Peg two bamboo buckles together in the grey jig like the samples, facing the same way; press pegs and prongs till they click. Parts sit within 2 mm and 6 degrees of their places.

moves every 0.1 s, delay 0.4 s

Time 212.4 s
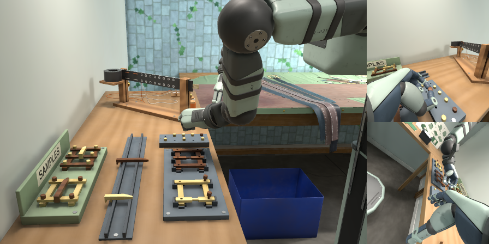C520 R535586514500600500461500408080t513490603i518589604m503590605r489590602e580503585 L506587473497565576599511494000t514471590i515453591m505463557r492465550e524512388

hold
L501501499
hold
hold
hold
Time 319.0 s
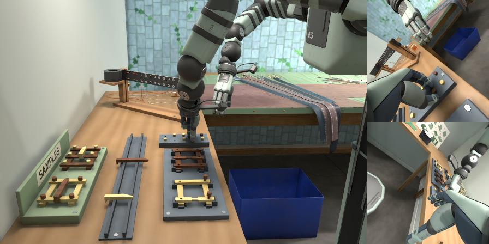C520 R535586514500600500461500408080t513490603i518589604m503590605r489590602e580503584 L505596475500600500504500400016t513475604i520446605m505446605r491466555e530488437

L501501499500502500500i500505500m500505500
Lt499494500i500505500m500505500
Lt499494500i500505500m500505500
Lt499494500i500506500m500505500
Lt500496499i500502499m500501500
Lt500493497i499503498m500501499r500500499
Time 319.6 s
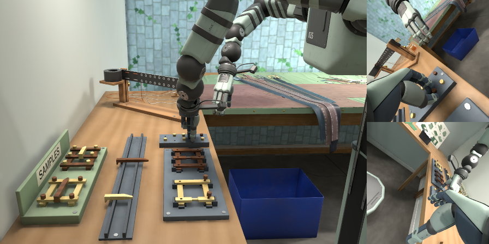C520 R535586514500600500461500408080t513490603i518589604m503590605r489590602e580503584 L505596475500600500502500400010t513473605i520450605m505451605r491466555e530489437

Lt501490496i499504497m500501498r500500497
hold
Lt502492498i499506498m500502499
Li499506499r500500498
L502500499r500500498
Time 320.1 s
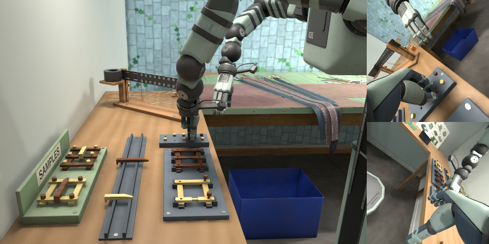C520 R535586514500600500461500408080t513490603i518589604m503590605r489590602e580503584 L505596475500600500501500400004t513471605i520453606m505455605r491466555e530489437

L502498499
L502494499r500500498
L501488499t503493498i498507497r500499498
L501482498
L501479496
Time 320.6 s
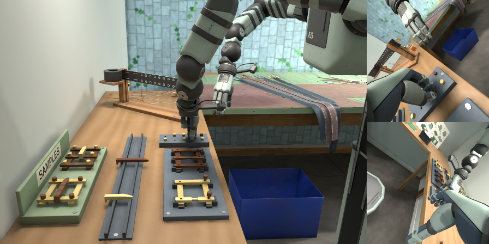C520 R535586514500600500461500408080t513490603i518589604m503590605r489590602e580503584 L505596475500600500501500400001t512469604i521453606m505458603r492466551e530489437

L500481489
L499485476
L497490463
L496496452t504494498r500499499
L496499447
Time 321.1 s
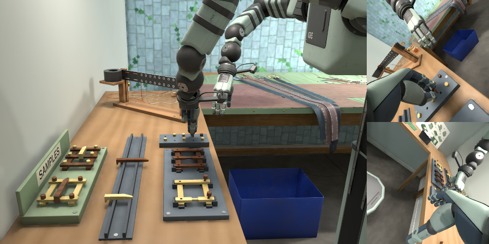C520 R535586515500600500461500408080t513490603i518589604m503590605r489590602e580503585 L505590475500600500501500400000t512468604i521453606m505458603r492465549e531483437

L496500446
L496500446500499501500
L496500446
L497500446
L496500445
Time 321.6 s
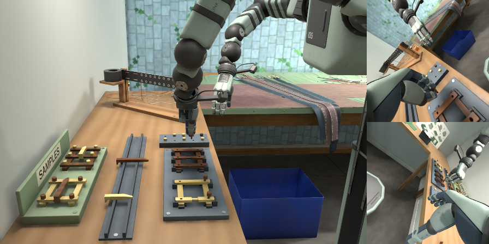C520 R535586514500600500461500408080t513490603i518589604m503590605r489590602e580503584 L503585455500600500501500400000t512469604i521453606m505458603r491464548e529479426

L495500446
L495501446500499500500
L496502447
L496503449500499501500
L497506454
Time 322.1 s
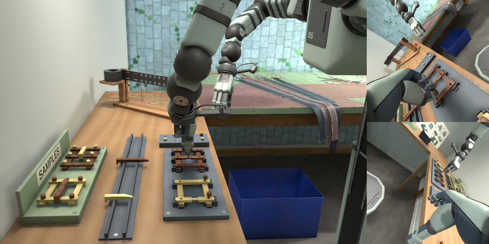C520 R535586514500600500461500408080t513490603i518589604m503590605r489590602e580503585 L500585427499600500502500400001t513469604i521453606m505458603r491464548e525480408

L498508464
L499509475
L499507486
L500505495
hold
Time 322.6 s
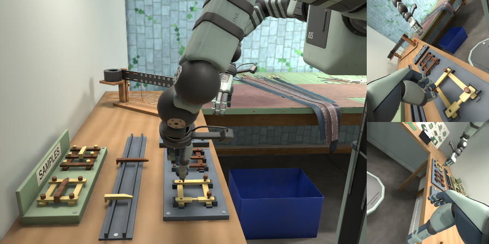C520 R535586514500600500461500408080t513490603i518589604m503590605r489590602e580503585 L498587400499600500504501400001t513469604i521453606m505458603r491464548e526486390

hold
hold
hold
hold
hold
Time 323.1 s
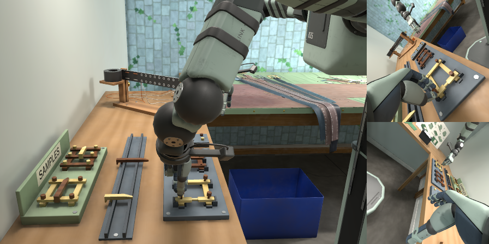C520 R535586514500600500461500408080t513490603i518589604m503590605r489590602e580503585 L497591392499600500503500400001t513469604i521453606m505458603r491464548e526491384

hold
Lt501492498i498505498
hold
L501500500
hold
L501501500
L501502500
L501502500
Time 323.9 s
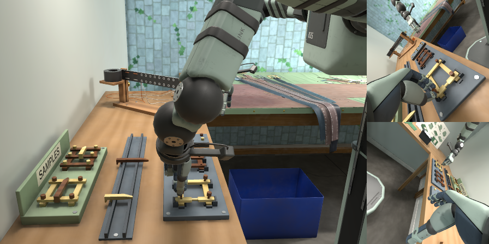C520 R535586514500600500461500408080t513490603i518589604m503590605r489590602e580503585 L497590392499600500503500400000t512468604i521452606m505458603r491464548e526491384

L501501499
L501501499
hold
hold
hold
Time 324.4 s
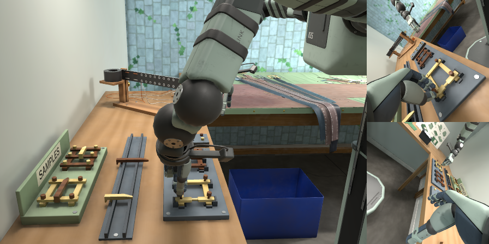C520 R535586514500600500461500408080t513490603i518589604m503590605r489590602e580503585 L497591393499600500503500400000t511467604i521452606m505458603r491464548e526491384

Lt502490496i498508497m500502499
L501500499t503486494i498510496m499504498
L501501498t503485494r500500499
hold
hold
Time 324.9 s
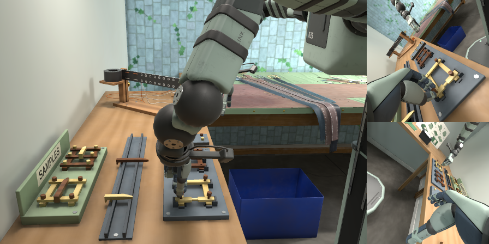C520 R535586514500600500461500408080t513490603i518589604m503590605r489590602e580503585 L497592393499600500503500400000t511467604i521452606m505458603r491464548e526492384

L501501499
hold
hold
hold
L501501499
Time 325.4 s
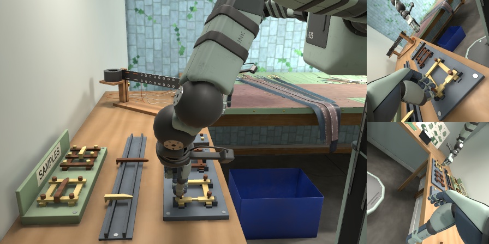C520 R535586514500600500461500408080t513490603i518589604m503590605r489590602e580503585 L497592392499600500503500400000t511465603i521452606m504459603r491464547e526492384

L501502500i497511497r500499500
L501504500
L501504499
L501504499i496510496
L501503499
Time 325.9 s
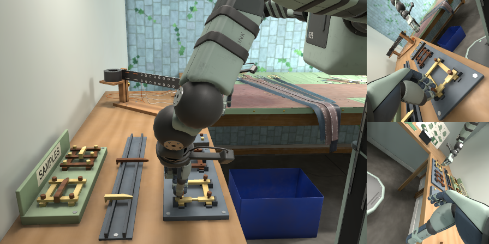C520 R535586514500600500461500408080t513490603i518589604m503590605r489590602e580503585 L497592392499600500503500400000t510465603i522452606m504459603r491464547e526492384

hold
L501502498
hold
hold
hold
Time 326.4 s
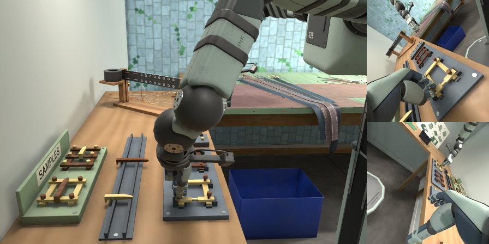C520 R535586514500600500461500408080t513490603i518589604m503590605r489590602e580503585 L497593392499600500503500400000t511464603i521452606m504458603r491463547e526493384

Lt504487495i497512496m500505498
L501502500
hold
hold
hold
hold
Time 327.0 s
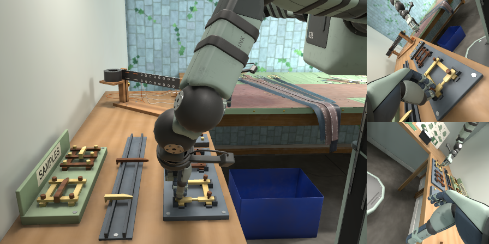C520 R535586514500600500461500408080t513490603i518589604m503590605r489590602e580503585 L497593392499600500503501400000t511464603i521452606m504458603r491463547e526493383

hold
hold
hold
Lt504486494i497512495
L500502498
L500503498t504485494
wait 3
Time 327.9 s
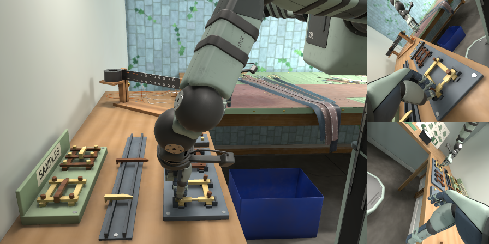C520 R535586514500600500461500408080t513490603i518589604m503590605r489590602e580503585 L497593392499600500503500400000t511464603i521453606m504458604r491463547e526493384

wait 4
Lt503488495i497509496
Lt503496498i498503498m501499499r500502503
Lt502507501i498496499m501492501r500503505
Lt502511502i499492500m501489502r500503506
L500502500t501512502i499493500m501489502r500501505
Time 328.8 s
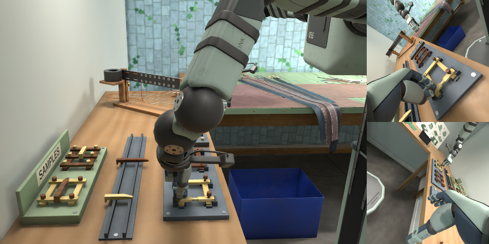C520 R535586514500600500461500408080t513490603i518589604m503590605r489590602e580503584 L497593392499600500503500400000t511463603i522455606m504458604r491463547e526494383

Lt500507501i499493501m501491502r500500504
Lm501491502
Li498497500
L501498500i499501500m500497501
L501493500i500502500m500501500
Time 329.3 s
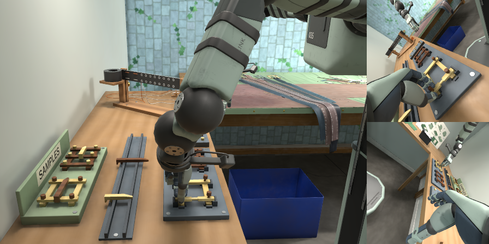C520 R535586514500600500461500408080t513490603i518589604m503590605r489590602e580503584 L497594391499600500503500400009t513472604i521449605m505451604r492467553e526494383

L502489502m500503499
L502487506
L504488515m500502500
L505492528
L507496540
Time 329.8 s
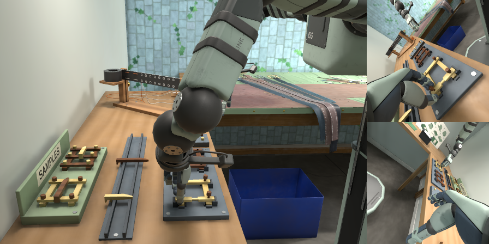C520 R535586514500600500461500408080t513490603i518589604m503590605r489590602e580503585 L497593392499600500503500400018t513475605i519445606m506444606r492466556e526493383

L509498547
L510498550
L510499551
L509499550
L509500550
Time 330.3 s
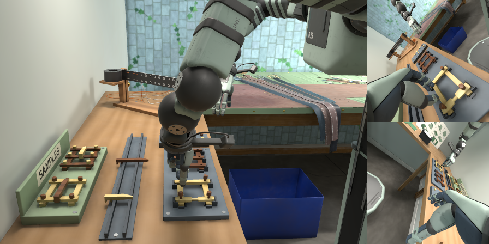C520 R535586514500600500461500408080t513490603i518589604m503590605r489590602e580503585 L498589403499600500504500400016t513475605i520446606m506446606r492466556e525486392

L509500550500500499500
L509499550
L509499550500500500500
L510499550
L509499550
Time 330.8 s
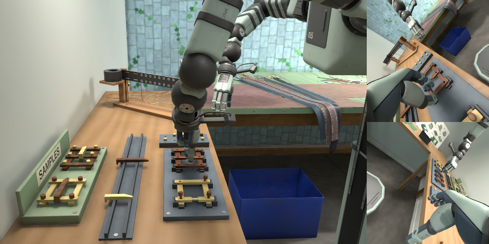C520 R535586514500600500461500408080t513490603i518589604m503590605r489590602e580503585 L503588430499600500504500400016t513475605i520446605m506446606r492466556e525481411

L509499549500500500500
L509500548
L509502546e507505522
L507505541e504506514
L506508532
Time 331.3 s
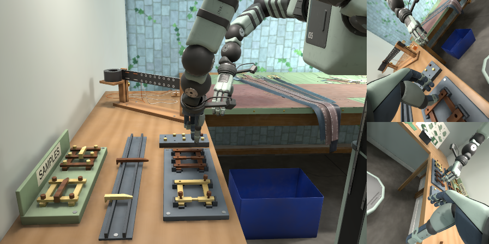C520 R535586515500600500461500408080t513490603i518589604m503590605r489590602e580503585 L507588457499600500504500400016t513475605i520446605m506446606r492466556e529479428

L504509522e499511505
L503507512
L502504504
hold
hold
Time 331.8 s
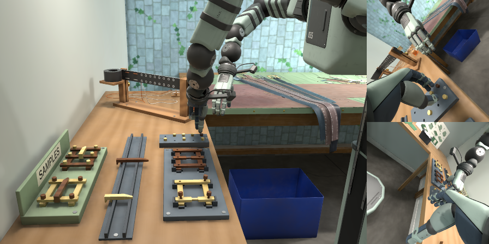C520 R535586515500600500461500408080t513490603i518589604m503590605r489590602e580503584 L511591480499600499504499400016t513475605i520446605m506446606r492466556e533481439

hold
hold
hold
hold
hold
L501501499
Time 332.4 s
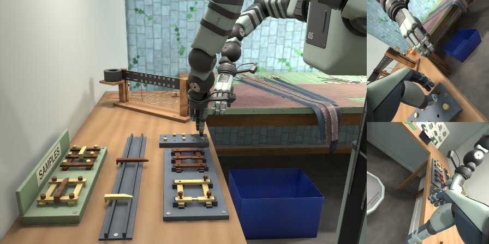C520 R535586514500600500461500408080t513490603i518589604m503590605r489590602e580503585 L512593484499600499504500400016t513475605i520446605m506446606r492466556e532484440

L501504499500500499500
L500506499
L500506498
L501506498
hold
L501501499
hold
Lt500499500
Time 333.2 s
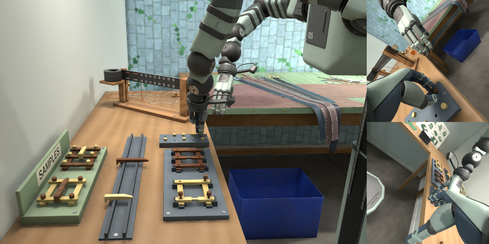C520 R535586514500600500461500408080t513490603i518589604m503590605r489590602e580503585 L512596484500600499504499400016t513475605i520446605m506446606r492466556e531486439

hold
Lm499500500
L502501499500501500500t500496500i500504500m500503500
L502501499500502500500t500494500i500506500m500505500
Li500506500m500505500
L502501500t500493500i500506500m500506500
L502501500501501500500t500492499i500501499m500506499
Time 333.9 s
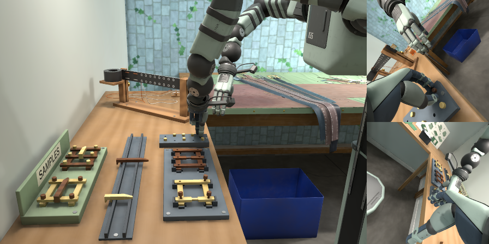C520 R535586514500600500461500408080t513490603i518589604m503590605r489590602e580503584 L512596483500600499504499400016t513475605i520447606m505447605r492466556e531487439

Lt500492499m500506500
Lt501494498i499504499m500501499
L501501500t501491497i499508499m500501499r500500498
Li499509498m500501498
Li499507498r500500497
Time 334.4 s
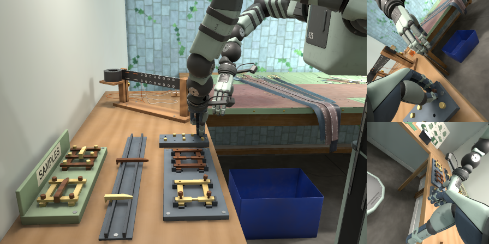C520 R535586514500600500461500408080t513490603i518589604m503590605r489590602e580503584 L512596483500600499501499400004t512471606i520452606m505456605r492466556e531487439

Lt503492498
Lt504492498r500500498
L502499498i498506498r500500498
L502498499
L501494499t505493498r500500498
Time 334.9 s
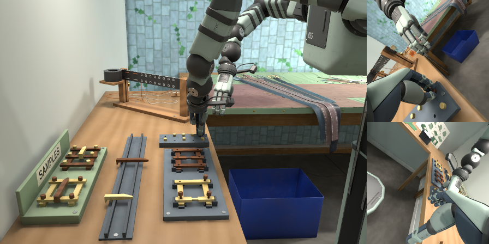C520 R535586515500600500461500408080t513490603i518589604m503590605r489590602e580503585 L512596484500600500501500400000t510468605i521454606m505458604r492466553e531487439

L501487499
L501482498
L500479497r500499499
L499480489
L496485475
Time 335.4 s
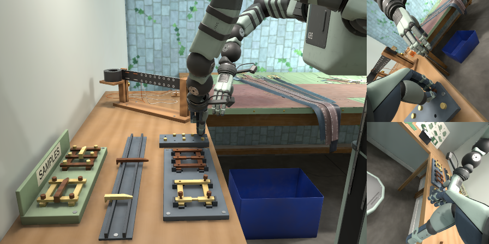C520 R535586515500600500461500408080t513490603i518589604m503590605r489590602e580503585 L512595483500600500501500400000t511468605i521453606m505458604r492466550e531486439

L492490461
L490495451500499500500i498508497r500499499
L489499446
L489500444
L490500443
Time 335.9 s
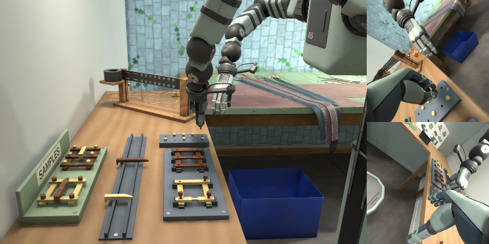C520 R535586515500600500461500408080t513490603i518589604m503590605r489590602e580503585 L511586477500600500501500400000t511468605i521453606m505458603r492465549e533478436

L490500444500499501500
L489500444
L489500444
L489501445
L489503447
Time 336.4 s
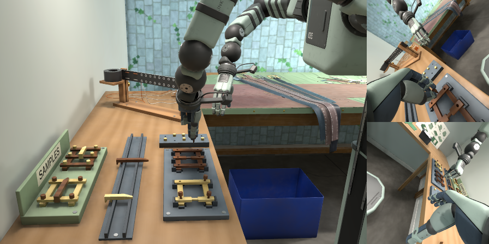C520 R535586514500600500461500408080t513490603i518589604m503590605r489590602e580503585 L504585448500600500502500400000t511468605i521453606m505458603r492464548e528476420

L491506452500499500500
L493509462
L496509474
L498507486
L500504494
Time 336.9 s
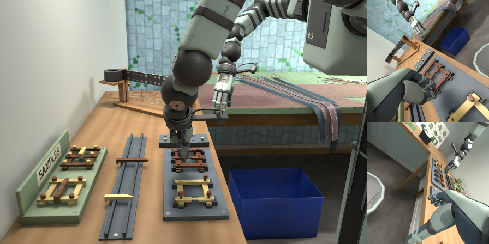C520 R535586514500600500461500408080t513490603i518589604m503590605r489590602e580503585 L498586420500600500503500400000t511468605i521453606m505458603r492464548e526480401

hold
L501500500
hold
hold
hold
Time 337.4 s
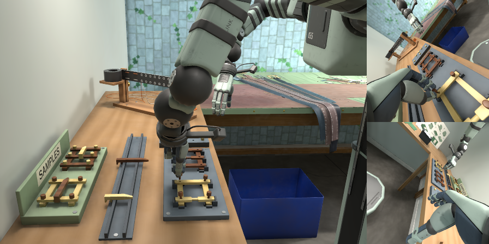C520 R535586514500600500461500408080t513490603i518589604m503590605r489590602e580503585 L496590410500600500504500400000t511468605i521453606m505458603r492464548e525485392

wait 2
L501500500t502492497i498506498
L501502500
L501503500
L502503500
L501502499
L501502499
L501501499
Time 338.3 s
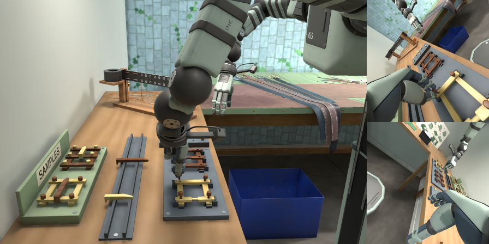C520 R535586514500600500461500408080t513490603i518589604m503590605r489590602e580503585 L496590410500600500504500400000t511467604i521453606m505458603r492464548e525486393

hold
hold
hold
Lt503489497i498509497m499502500
L501500498t504484494i497511496m499504498
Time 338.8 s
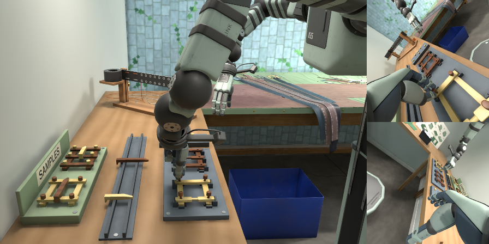C520 R535586514500600500461500408080t513490603i518589604m503590605r489590602e580503585 L496591410500600500504500400000t511467604i521453606m505458603r492464548e525487392

L501501498r500500499
L501501498m500504498
L501501498r500499499
hold
hold
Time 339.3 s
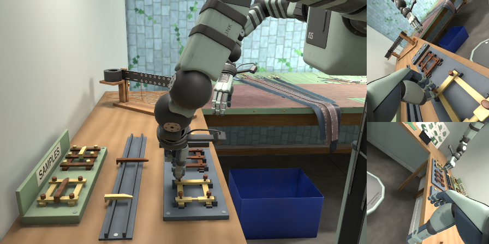C520 R535586514500600500461500408080t513490603i518589604m503590605r489590602e580503585 L496591410500600500504500400000t510466604i521452606m505458604r492464548e525487392

hold
hold
L501502499t504485494
L501503499
L501504498
L501505498
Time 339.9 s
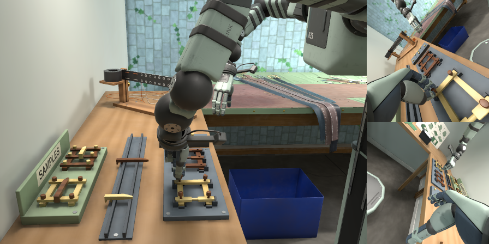C520 R535586514500600500461500408080t513490603i518589604m503590605r489590602e580503585 L496592409500600500504500400000t510466604i520452607m505458604r492464547e525487392

hold
L500503499
L501502498
L501502498
hold
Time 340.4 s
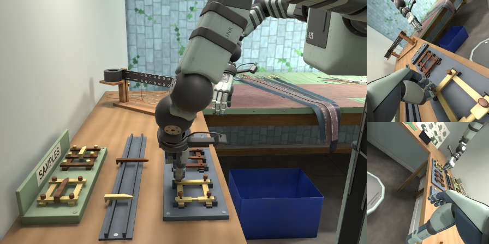C520 R535586514500600500461500408080t513490603i518589604m503590605r489590602e580503585 L496593409500600500504500400000t510465604i520452607m505458604r492464547e525488392

hold
Lt503488495i498510496
Lt501495499i499504499m500501500
Lt500501500i500499500m500499500
hold
